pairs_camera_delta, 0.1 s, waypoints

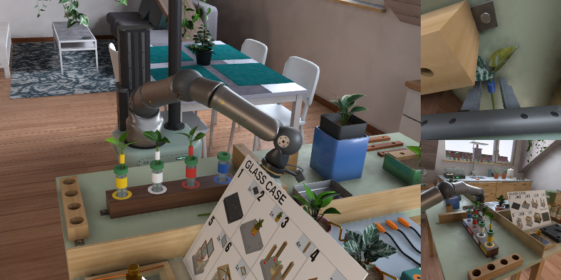R 108 191 1290, -45 85 29, 19 41 -89, 30. Camera 711, 4 -91 -41

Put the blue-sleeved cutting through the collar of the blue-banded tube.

position x=+0 y=+1 z=+0 rotation rx=-0.5 ry=+0.3 rz=+0.3 grip=-19
